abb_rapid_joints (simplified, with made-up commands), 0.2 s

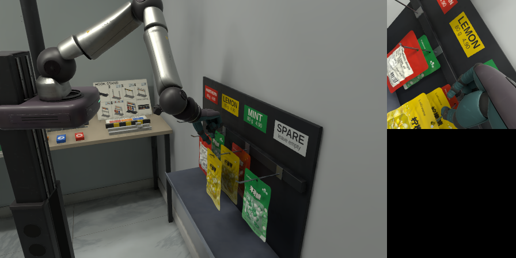R joints -5 60 -45 103 -71 -81 24, 559 -89 1156, 35 10 -93, 54 79 28, 8, tips 15 31 124, 16 63 126, 6 44 75, -10 41 66, -21 39 59. Torso joints 977. Camera 438 -947 1522, 7 93 -36, 100 -8 0
MoveAbsJ [-5.5,59.9,-45.4,103.3,-70.9,-81.1,24.1], v10, fine, tool0;
g_MoveTo 7.9;
Set_thumb [14.7,30.6,124.4];
Set_index [15.6,63.1,125.6];
Set_middle [6.3,43.9,74.7];
Set_ring [-10.1,40.6,65.5];
Set_little [-21.0,39.2,59.4];
Set_torso [977.3];

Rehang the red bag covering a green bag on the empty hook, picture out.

MoveAbsJ [-7.1,60.6,-47.1,101.7,-76.5,-84.8,16.8], v60, fine, tool0;
g_MoveTo 7.8;
Set_thumb [14.9,30.5,124.4];
Set_index [14.6,62.9,125.7];
Set_middle [6.3,43.8,74.7];
Set_ring [-10.2,40.7,64.8];
Set_little [-20.7,39.2,59.4];
